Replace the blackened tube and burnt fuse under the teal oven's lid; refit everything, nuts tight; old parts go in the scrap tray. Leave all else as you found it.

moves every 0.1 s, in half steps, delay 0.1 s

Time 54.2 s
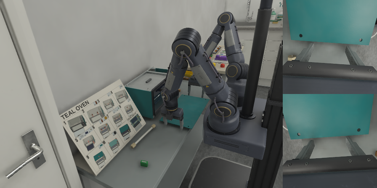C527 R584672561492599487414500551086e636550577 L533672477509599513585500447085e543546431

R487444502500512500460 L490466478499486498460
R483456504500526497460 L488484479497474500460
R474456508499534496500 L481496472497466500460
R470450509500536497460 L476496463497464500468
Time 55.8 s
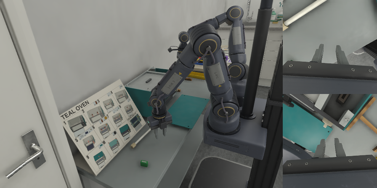C527 R558626569494600497495503600024e636543566 L510665443501600509591495541032e553543421

R465468510502534496500 L473496455496464501500
R458468510500530497500 L473498455494464499500
R449474514500532497500 L472498456496464498500
R441484517500536497500 L472496456497464500500
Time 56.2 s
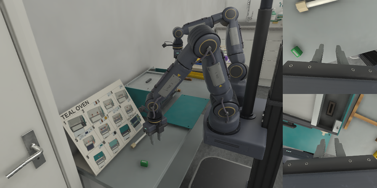C527 R550619571497600499520502598024e627545568 L504664433500600506576496565032e551544421

R438496516500536497500 L473496455497464500500
R444506515502534496500 L473496455496462498500
R456516511502528496500e448524512 L475496457496464498500
R467524509502520499500 L475496457496464501500
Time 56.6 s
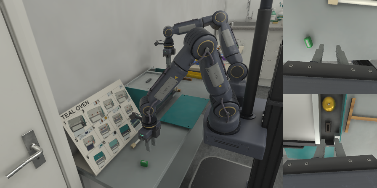C527 R538618574499600500543500590024e616549570 L498664425500600504557497582032e549545421

R482526505500512500500 L477496460496464501500
R492524503 L480498465497466500500
R500516503 L484500470497472500500
L484506474497478500500
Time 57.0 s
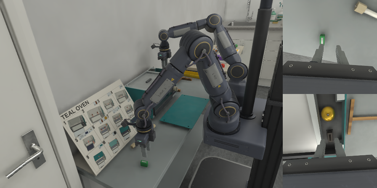C527 R532624575501600500552500585024e609552572 L492663415500600501531499595032e545547421

L490512482
L495518489500496500500
L498512494
hold
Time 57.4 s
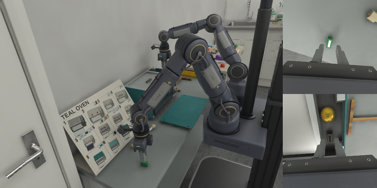C527 R532625575500600500552500585024e610552572 L490666412501600500523500597032e542549421

hold
hold
hold
R504508499 L501504502498508501500
R504516499500500503500 L502512503498514501500
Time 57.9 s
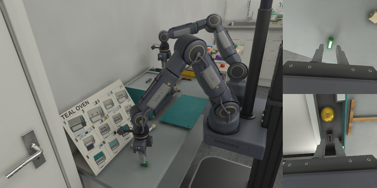C527 R532625575500600500552500585024e610552572 L490667411500600500523500597032e541549421

R503526500 L502522503500516500500
R503530500 L501528502500516500500
R502528499 L501526502
R502520499 L503520500
